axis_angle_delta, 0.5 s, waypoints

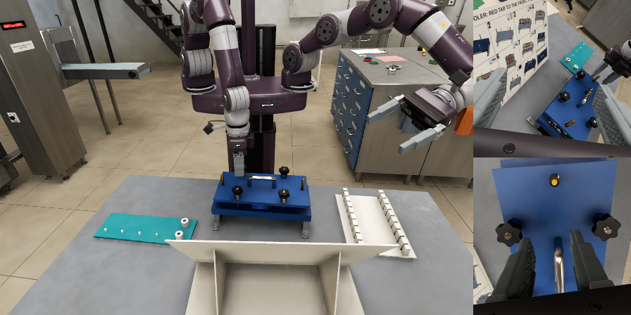R 383 -20 187, 0 0 -100, -100 -3 0, 39. L 513 329 372, 27 -88 -40, -87 -40 29, 94. Base. Camera 1075 39 651, -85 -8 -52, -7 100 -4

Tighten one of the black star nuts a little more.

right position: 3.8 -0.3 -0.2; rotation: -0.01 -0.01 1.00 63.4
left position: 0.0 -0.1 0.0
